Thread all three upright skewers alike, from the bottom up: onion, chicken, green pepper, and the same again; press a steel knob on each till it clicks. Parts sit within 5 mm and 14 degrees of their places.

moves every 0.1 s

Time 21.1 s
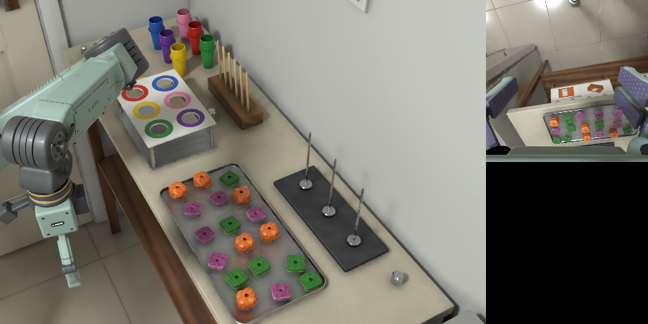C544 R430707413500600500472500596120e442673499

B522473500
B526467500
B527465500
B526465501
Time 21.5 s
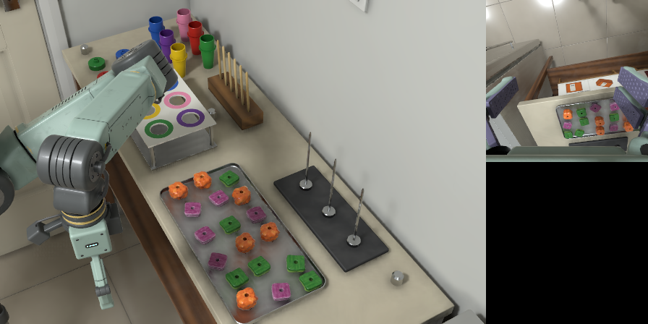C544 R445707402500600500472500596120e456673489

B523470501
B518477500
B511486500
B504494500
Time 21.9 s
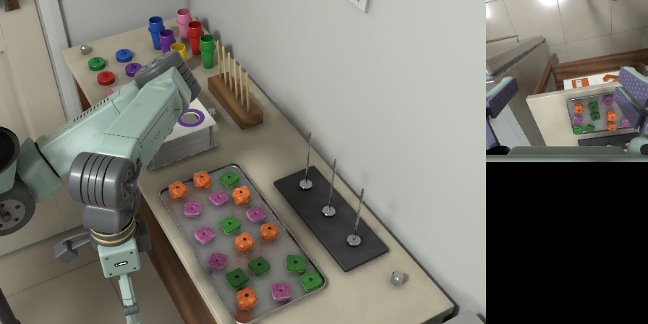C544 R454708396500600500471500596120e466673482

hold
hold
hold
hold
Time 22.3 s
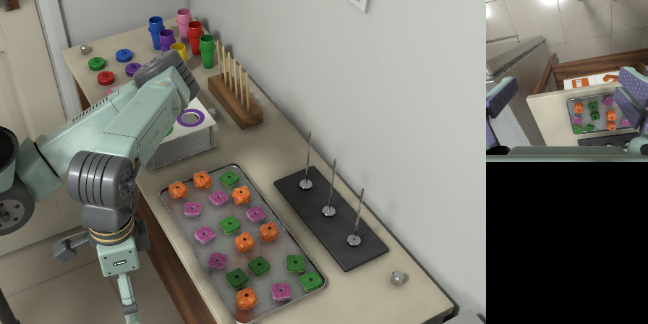C544 R453707396500600500471500596120e466673481

R501501502500499500460
R509509513499493502460
R517517525499486503460e484508534
R522523533498481504460e474506544
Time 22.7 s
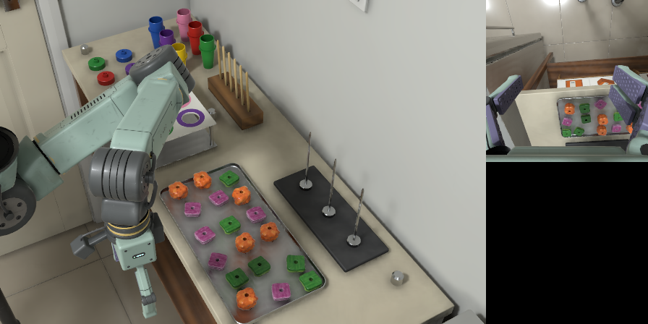C544 R457711401498600499462500592111e463675489

R524525536498479505460e472511545
R525525537497478505460
R526525537497478504460
R525525537497479503460
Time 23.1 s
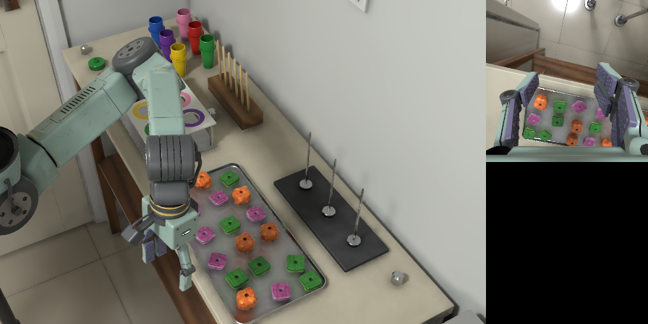C544 R469723419492599492432500573071e452683506

R525526538497478503500
R525526538496478503500
R524525537496479502500
R524525537496479502500
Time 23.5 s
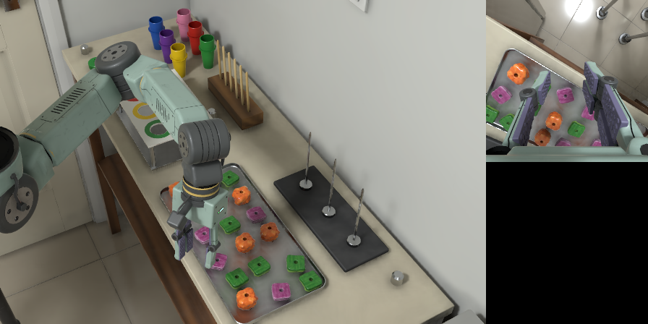C544 R480734435491598483412500548045e440693519

R523525537496479502500
R518521529497483501500
R513514520498488500500
R507507511499493500500
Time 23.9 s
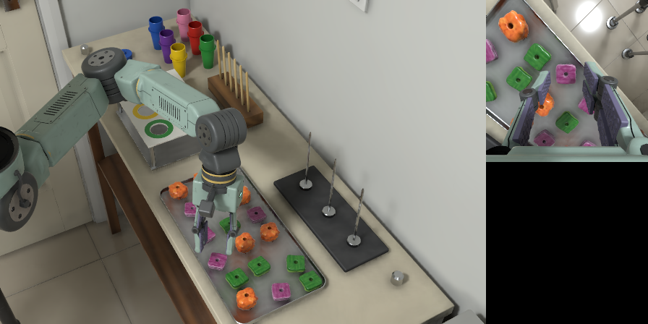C544 R487742446493597476404500526045e430701525

hold
hold
hold
hold
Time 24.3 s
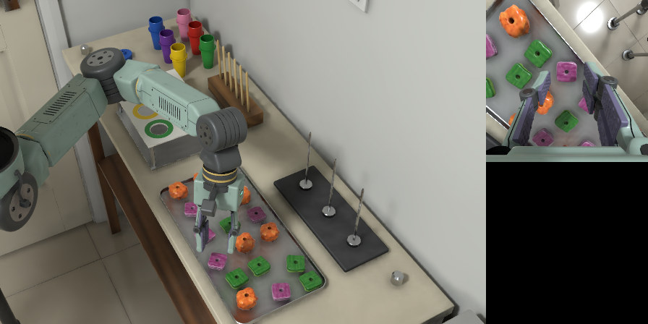C544 R487743447494597476403500525045e429701525

R501502501
R502505503
R501511503
R501517502
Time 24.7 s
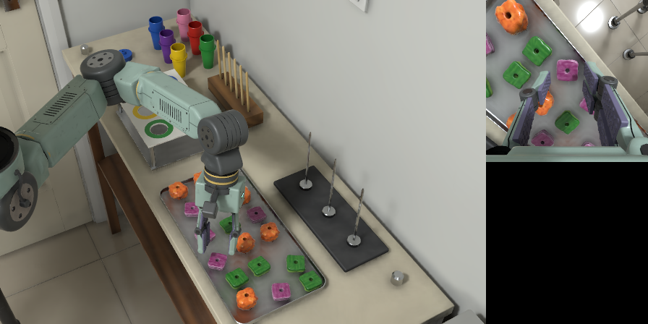C544 R487746448494597476403500526045e429703525

R500520501
R500519500
R500513500
R500507500
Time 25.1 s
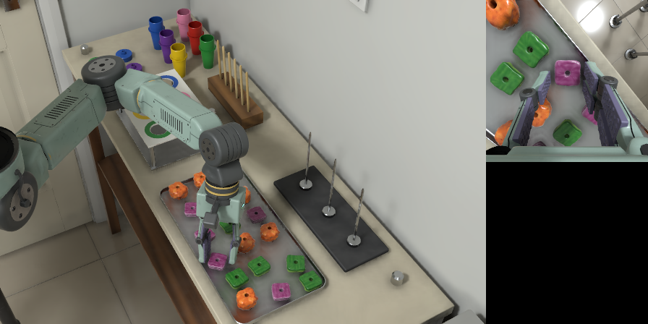C544 R487753448494597476403500526045e428706526

R500504500
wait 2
R500500500
R500499500
hold
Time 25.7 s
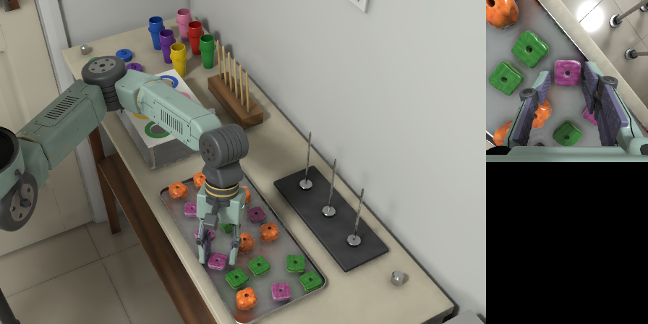C544 R487753448494597477403500526045e428707526

hold
hold
R500500500500500500487
hold
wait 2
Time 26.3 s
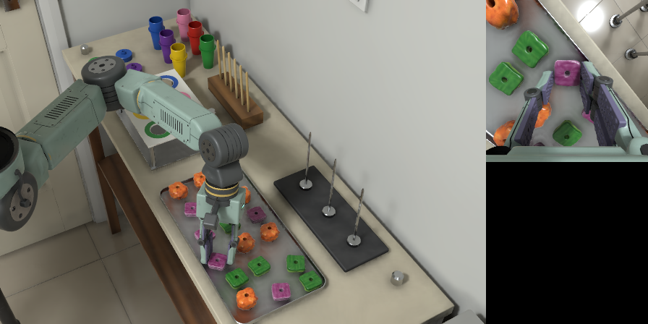C544 R487753448494597477403500526036e428707526

hold
hold
R500492500500499500500
R500479501500496500500
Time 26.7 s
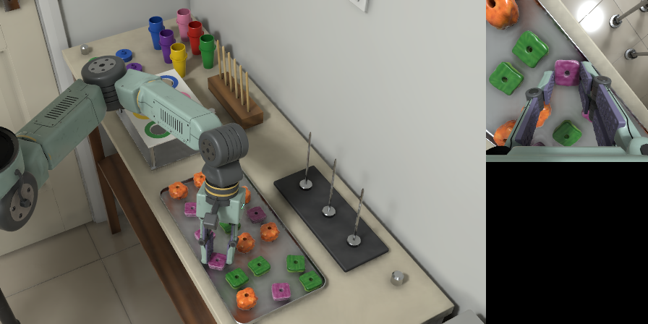C544 R487752448494597476403500525034e428706526

R502471504500489500500
R506473508500481500500
R511476513500475500500
R515478519500470500500
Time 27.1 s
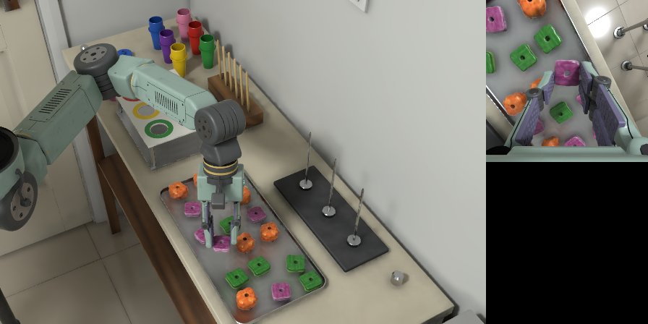C544 R490740451500597476400500500034e425699527

R517481522500468500500
R519482523500468500500
R520482523500467500500
R520482523500467500500
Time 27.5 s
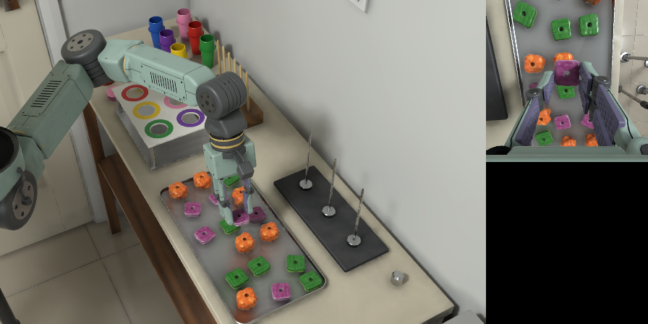C544 R498732461511597478412500453034e421691528

R520483522500467500500
R520483522500468500500
R520483523501467500500
R520483522501468499500
